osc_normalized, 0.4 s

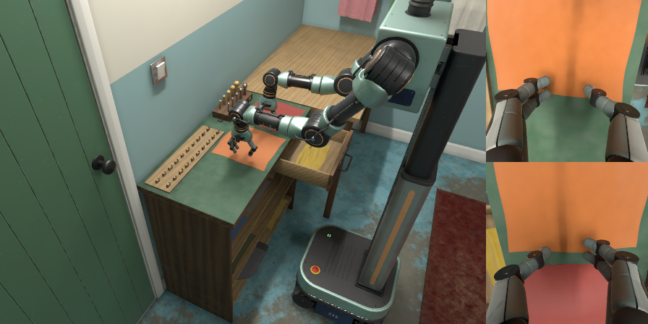R 558 -108 847, 5 17 -98, 100 0 5, 49, tips 0 -34 146, 12 33 147, -12 33 147. L 561 103 848, 5 -21 -98, -100 -2 -5, 50, tips 0 34 145, 12 -33 147, -12 -33 147. Base. Camera 26 1177 1828, 34 -68 -66, -89 -45 1

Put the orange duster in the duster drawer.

[0.073, 0.024, -0.061, -0.132, 0.040, 0.000, 0.21, 0.000, 0.000, 0.000, 0.000, 0.000, 0.000, 0.000, 0.000, 0.000, 0.087, 0.019, -0.059, 0.205, 0.041, -0.010, 0.20, 0.000, 0.000, 0.000, 0.000, 0.000, 0.000, 0.000, 0.000, 0.000, 0.000, 0.000, 0.000]
